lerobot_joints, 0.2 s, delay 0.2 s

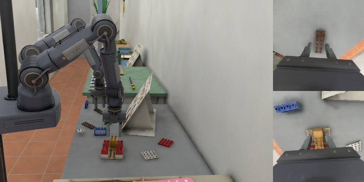R joints 8 51 -3 113 -57 21 -21, 405 -229 55, 1 0 -100, 92 -40 1, 46. L joints 9 57 2 100 -49 28 -38, 463 214 38, 0 0 -100, -97 -25 0, 46. Torso joints 589. Base. Camera 16 -1290 619, 41 87 -29, 91 -41 4
{"right_j1.pos": 7.8, "right_j2.pos": 50.7, "right_j3.pos": -2.5, "right_j4.pos": 113.5, "right_j5.pos": -57.1, "right_j6.pos": 21.4, "right_j7.pos": -21.4, "right_grip.pos": 41, "left_j1.pos": 8.9, "left_j2.pos": 57.3, "left_j3.pos": 1.8, "left_j4.pos": 100.3, "left_j5.pos": -49.5, "left_j6.pos": 28.4, "left_j7.pos": -38.0, "left_grip.pos": 42, "t1.pos": 589.3, "forward.pos": 0.0, "left.pos": 0.0, "turn_left.pos": 0.0}

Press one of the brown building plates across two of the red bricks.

{"right_j1.pos": 3.0, "right_j2.pos": 50.0, "right_j3.pos": 3.9, "right_j4.pos": 112.0, "right_j5.pos": -54.8, "right_j6.pos": 28.6, "right_j7.pos": -26.1, "right_grip.pos": 41, "left_j1.pos": 8.9, "left_j2.pos": 57.4, "left_j3.pos": 1.9, "left_j4.pos": 100.2, "left_j5.pos": -49.5, "left_j6.pos": 28.4, "left_j7.pos": -38.0, "left_grip.pos": 42, "t1.pos": 589.3, "forward.pos": -0.1, "left.pos": -0.1, "turn_left.pos": 0.0}
